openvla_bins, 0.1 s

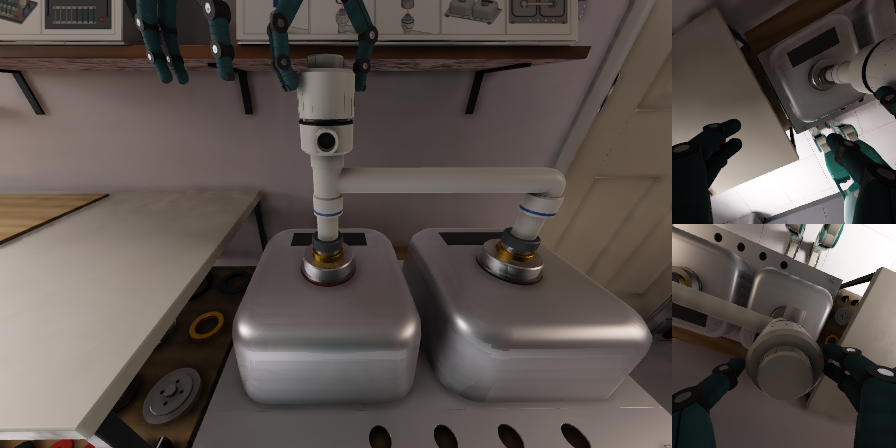R -13 -196 300, 0 87 49, -92 20 -35, 85, tips 0 -51 145, 12 50 146, -12 50 146. L -181 -202 291, 0 87 50, 87 24 -42, 93, tips 0 56 146, 12 -55 147, -12 -55 146. Base. Head 0 30. Camera 267, 0 -87 -50

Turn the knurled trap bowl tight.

128 128 128 128 92 108 173 128 128 128 128 128 128 128 128 128 128 128 128 128 128 128 189 128 128 128 128 128 128 128 128 128 128 128 128 128 128
